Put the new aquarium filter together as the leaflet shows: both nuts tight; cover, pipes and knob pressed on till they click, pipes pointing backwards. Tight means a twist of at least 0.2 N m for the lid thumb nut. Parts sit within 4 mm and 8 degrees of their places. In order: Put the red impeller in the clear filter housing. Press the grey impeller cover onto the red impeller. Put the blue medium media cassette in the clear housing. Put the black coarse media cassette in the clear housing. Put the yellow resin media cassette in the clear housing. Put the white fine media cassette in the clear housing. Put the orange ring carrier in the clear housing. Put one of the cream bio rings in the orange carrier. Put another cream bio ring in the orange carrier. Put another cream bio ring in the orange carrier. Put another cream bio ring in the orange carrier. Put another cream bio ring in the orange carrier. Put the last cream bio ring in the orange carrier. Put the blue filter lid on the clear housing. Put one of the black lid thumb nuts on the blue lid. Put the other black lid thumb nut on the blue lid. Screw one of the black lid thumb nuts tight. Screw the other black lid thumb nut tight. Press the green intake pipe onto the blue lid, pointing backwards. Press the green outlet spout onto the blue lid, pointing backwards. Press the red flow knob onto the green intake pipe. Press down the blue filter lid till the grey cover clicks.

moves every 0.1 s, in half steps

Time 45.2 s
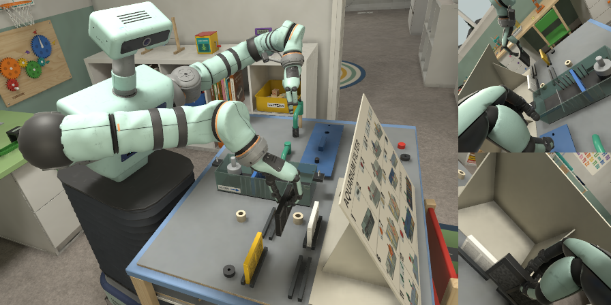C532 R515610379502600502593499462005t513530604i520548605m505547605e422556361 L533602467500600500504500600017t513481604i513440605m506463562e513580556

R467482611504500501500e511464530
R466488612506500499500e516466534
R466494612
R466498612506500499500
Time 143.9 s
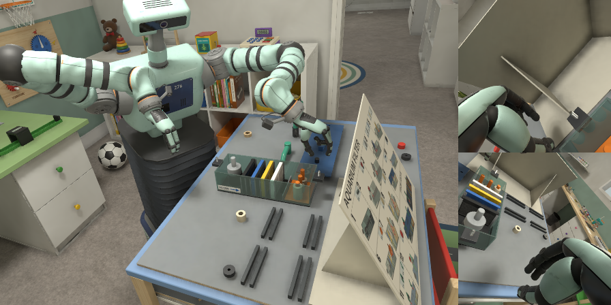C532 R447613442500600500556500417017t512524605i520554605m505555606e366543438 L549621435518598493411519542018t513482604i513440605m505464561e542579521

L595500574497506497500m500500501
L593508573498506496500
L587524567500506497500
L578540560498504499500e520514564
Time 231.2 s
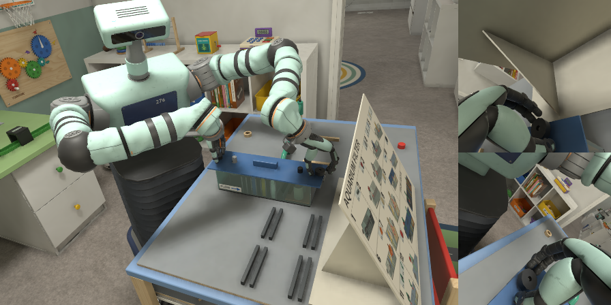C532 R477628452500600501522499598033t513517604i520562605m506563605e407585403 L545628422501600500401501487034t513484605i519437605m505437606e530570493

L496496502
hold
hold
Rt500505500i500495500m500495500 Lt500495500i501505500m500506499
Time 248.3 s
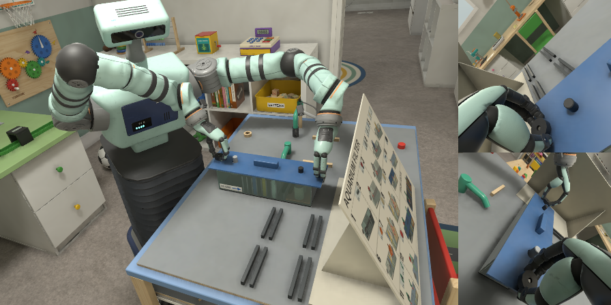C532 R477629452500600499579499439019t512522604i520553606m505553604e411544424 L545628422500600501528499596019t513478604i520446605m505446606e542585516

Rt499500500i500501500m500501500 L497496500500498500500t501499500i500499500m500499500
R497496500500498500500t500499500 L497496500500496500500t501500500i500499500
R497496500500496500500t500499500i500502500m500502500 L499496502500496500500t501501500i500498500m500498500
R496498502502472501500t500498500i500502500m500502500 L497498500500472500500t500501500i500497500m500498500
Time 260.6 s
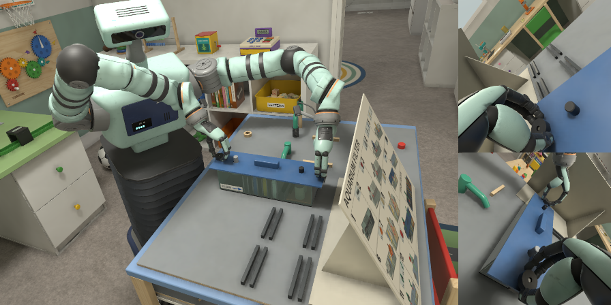C532 R478628452500600499579499439022t510522604i522556605m505556606e412545424 L545628423500600499520501598021t516477604i520444605m506442605e542583518

Rt501494500i499505500m500505500 Lt499507500i500494500m500495500
Rt502491500i500510500m501510499 Lt498509500i500493500m500492500
Rt502494500i499508500m501507499 Lt498507500m500495500
Ri499503500m500504500 Lm500498500
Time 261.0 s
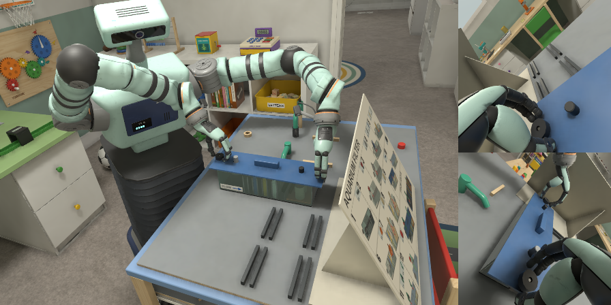C532 R478628452500600499579500439034t511516604i522563605m505563605e412545424 L545628423500600499520501598034t514483604i520438605m506436605e542583518

hold
Ri499499500 Lt499500500
Rm500499500
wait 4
R496496502
hold
hold
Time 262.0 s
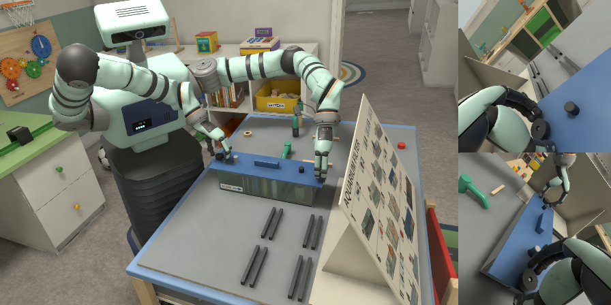C532 R477628452500600499579499439037t512514604i520564605m505564605e412545424 L545628423500600500520501598037t513485604i520436605m506436605e542583518

R497496503 L497494500
R499494502
R497494500 L497494500
R497494500 L497492500
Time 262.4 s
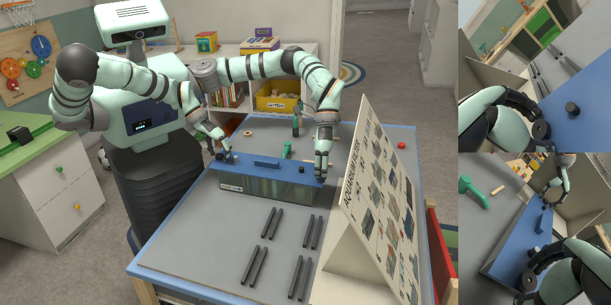C532 R478628452500600499579499439037t512514604i520564605m505564605e412545424 L545628423500600500520501598037t513485604i520436605m506436605e542583518

R497494500
R497490500 L497488503
R491474498 L497464503
R483458489500498500500 L498436509500504500500
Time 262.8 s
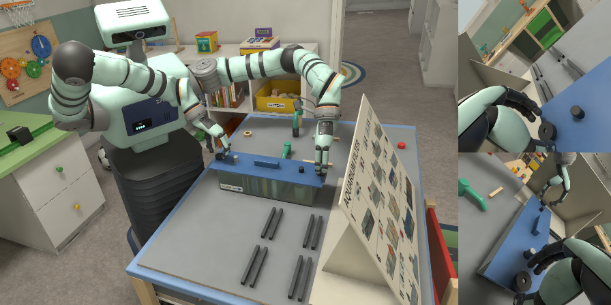C532 R477624452500600499579499439037t512514604i520564605m505564605e410543424 L545623423500600499521501598037t513485604i520436605m506436605e542582518

R457454464500494500500 L498418537501518498500
R429458438502492501500 L499416570501534498500
R415464427502490501500 L499458598502548501500
R415470424500490500500 L500508609502554501500e505504566
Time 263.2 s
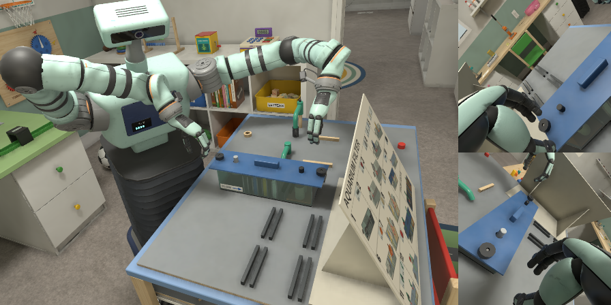C532 R462616438501600500583500445037t512514604i520564605m505564605e389541414 L545611440500600500547500588037t513485604i520436605m506436605e542578527

R415476424499490502500 L504540579502540501500e502510544
R414478423500490503500 L504550539502520501500e503514515
R412480421500492503500 L498534514502508501500
R415484424499492502500 L496510505
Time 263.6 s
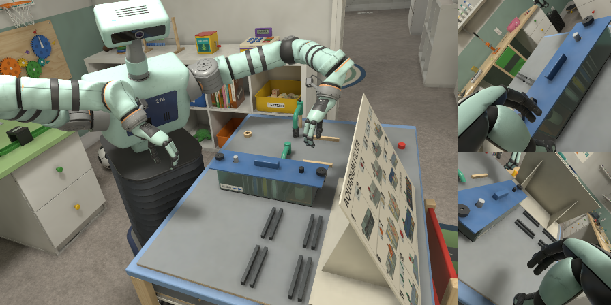C532 R443612421500600500587500451037t512514604i520564605m505564605e358548407 L546620448500600500559500580037t513485604i520436605m506436605e542579535

R432496441499492502500
R454504462500494503500
R477504481
hold
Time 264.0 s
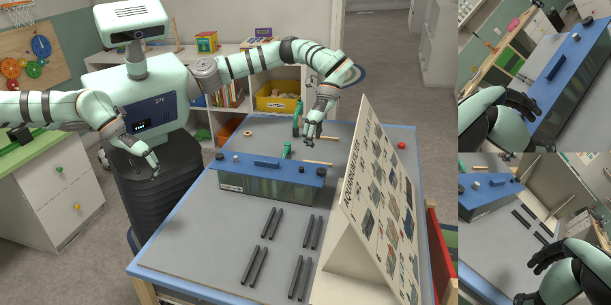C532 R435612413500600500589501454037t512514604i520564605m505564605e343555407 L546620448500600500559500580037t513485604i520436605m506436605e542579535

L499498502
hold
R496498502
hold
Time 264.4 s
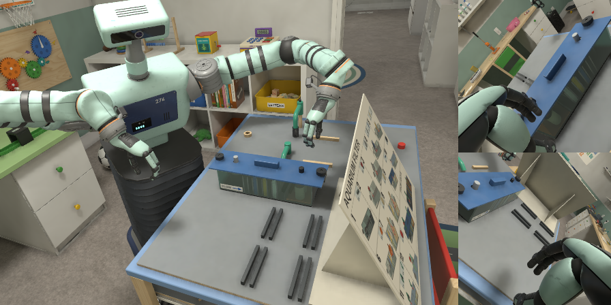C532 R435612413499600500589501454037t512514604i520564605m505564605e343555407 L546620448500600500559500580037t513485604i520436605m506436605e542579535

hold
L499498502
hold
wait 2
R499498502 L497498500
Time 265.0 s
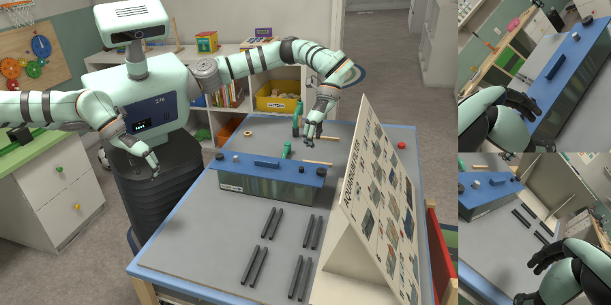C532 R435612413499600500589501454037t512514604i520564605m505564605e343555407 L546620448500600500559500580037t513485604i520436605m506436605e542579535

Re506494499
L499498502
R499498502e506486499 L499498502e499492492
Re508480499 Le498488490
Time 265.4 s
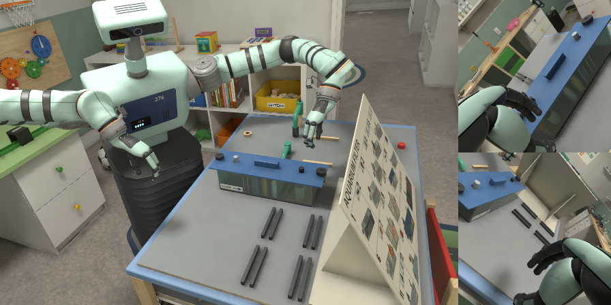C532 R435613413499600500589501454037t512514604i520564605m505564605e343553408 L546620448499600500559500580037t513485604i520436605m506436605e542578535

R497498500e508476499 Le496484492
Re510478498 L497500503e495484491
Re511476499 Le495482491
Re511474499 L497500500e493480489
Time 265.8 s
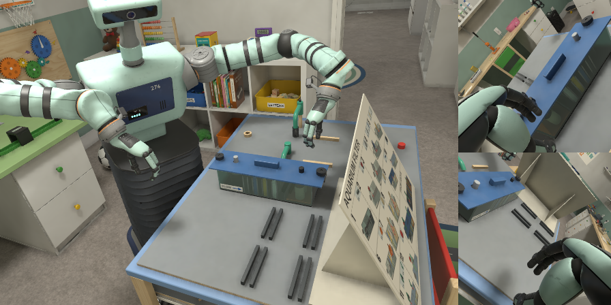C532 R435613413499600500589501454037t512514604i520564605m505564605e345547408 L546620448499600500560500580037t513485604i520436605m506436605e541574535

Re514474499 Le493480489
Re514472499 Le492478488
Re514474499 Le490480487
Re516472500 Le490478487
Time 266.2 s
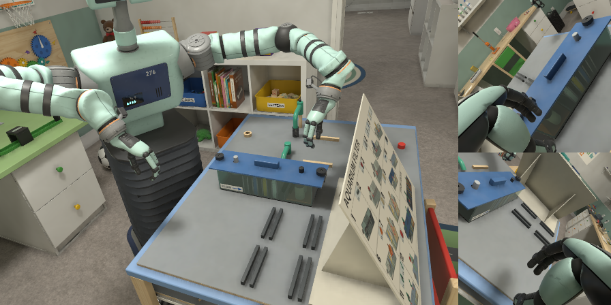C532 R435613413499600500589501454037t512514604i520564605m505564605e347541408 L546620448499600500560500580037t513485604i520436605m506436605e539568534

Re514478499 Le490482487
Re514480499 Le489484485
Re513480500 Le487482487
Re513482500 Le486482486
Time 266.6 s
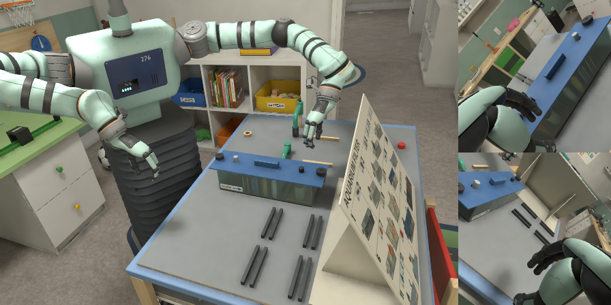C532 R435613413499600500589501454037t512514604i520564605m505564605e350535409 L546620448499600500559500580037t513485604i520436605m506436605e537564532

Re513484500 Le486484486
Re512484502 Le484484484
Re512486502 Le483484483
R499496502e512484502 L499496502e483482483
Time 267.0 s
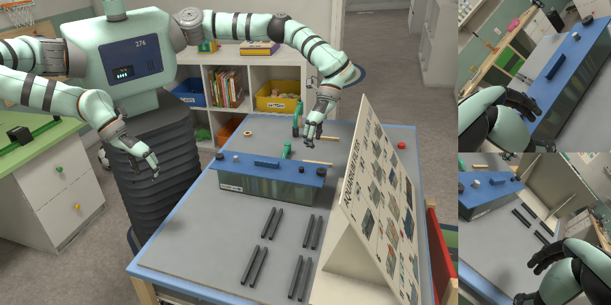C532 R435613413499600500589501454037t512514604i520564605m505564605e352531409 L546620448499600500560500580037t513485604i520436605m506436605e534559529

Re509488502 L497496503e483486483
Re506490502 Le484490484
Re506492502 Le486492486
Re504494501 L497496500e489494485
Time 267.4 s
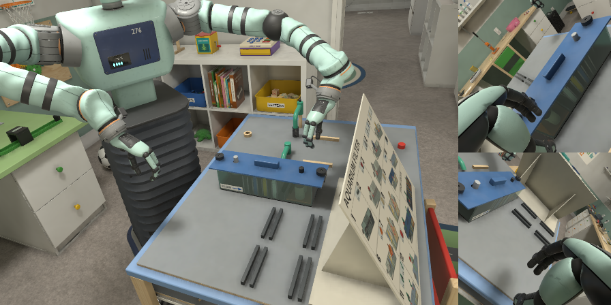C532 R435613413499600500589501454037t512514604i520564605m505564605e353529409 L546620448499600500559500580037t513485604i520436605m506436605e530556527

R499494502e504494501 Le490494487
Re502494501 L499494502
hold
hold
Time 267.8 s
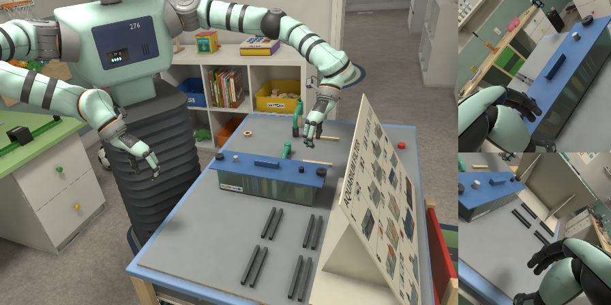C532 R435613413499600500589501454037t512514604i520564605m505564605e354528410 L546620448499600500559500580037t513485604i520436605m506436605e529555526

hold
hold
hold
hold
Re488516498
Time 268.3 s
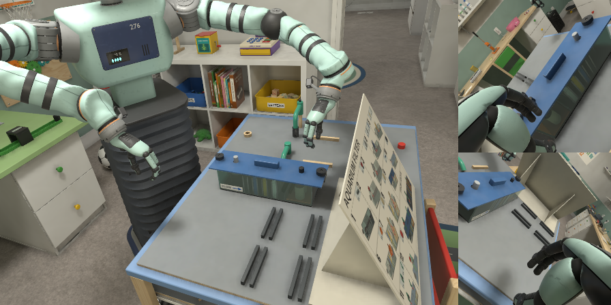C532 R435612413499600500589501454037t512514604i520564605m505564605e354528410 L546620448500600500559500580037t513485604i520436605m506436605e529555526

Re476544498
Re467560499
Re470566501
Re471570504
